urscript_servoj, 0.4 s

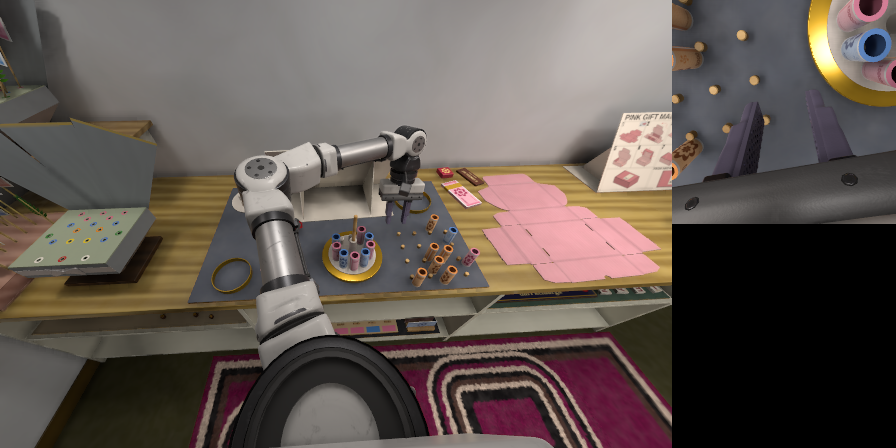R joints -23 98 92 91 68 94 113, 696 -207 127, -26 1 -96, 1 100 1, 36. Torso joints 624. Base. Head -3 48. Camera 249 -4 614, 67 -3 -74, -5 -100 0
servoj([-0.4078, 1.7111, 1.6140, 1.5819, 1.1892, 1.6378, 1.9791])
rq_move(173)
set_torso([0.624])
set_base([0.000, 0.000, 0.0000])
set_head([-0.0523, 0.8384])

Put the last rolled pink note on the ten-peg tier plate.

servoj([-0.2019, 1.6947, 1.6240, 1.5358, 1.1940, 1.5919, 1.8424])
set_base([0.000, 0.000, -0.0001])
